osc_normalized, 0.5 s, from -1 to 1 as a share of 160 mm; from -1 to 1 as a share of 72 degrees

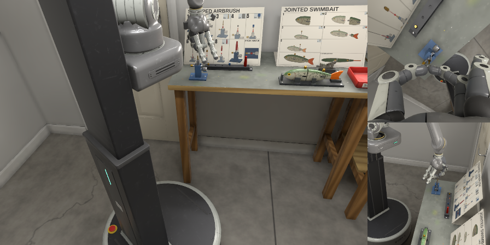R 513 210 967, 5 3 -100, -26 -96 -4, 0, tips 0 -14 158, 30 111 168, 0 9 160, -30 108 170. Base. Camera -343 -645 1471, 51 60 -62, 73 -68 -7

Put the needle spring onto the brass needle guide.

[-0.006, -0.003, -0.080, -0.016, -0.002, -0.001, 1.00, 0.000, 0.000, 0.000, 0.000, 0.000, 0.000, 0.000, 0.000, 0.000, 0.000, 0.000, 0.000, 0.000, 0.000, 0.000]
